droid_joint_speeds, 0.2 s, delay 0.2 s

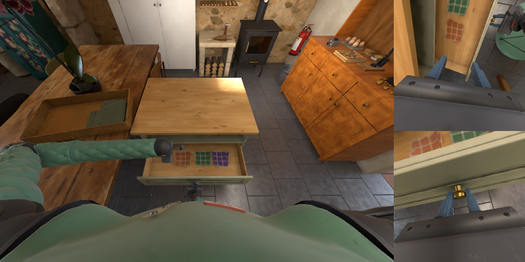R joints -16 7 -42 80 -52 -41 74, 395 16 466, 67 -1 -75, -1 -100 0, 30. L joints 44 52 -90 131 29 -81 -6, 473 159 851, 26 -1 -96, -96 1 -26, 58. Torso joints 853. Base. Head 0 55. Camera 128 4 1601, 57 0 -82, 0 -100 0

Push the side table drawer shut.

[0.16, -0.05, 0.04, -0.11, 0.15, 0.03, -0.13, 1.00, 0.00, 0.00, 0.00, 0.00, 0.00, 0.00, 0.00, 0.47, 0.000, 0.000, 0.000, 0.00, 0.00, 0.00]
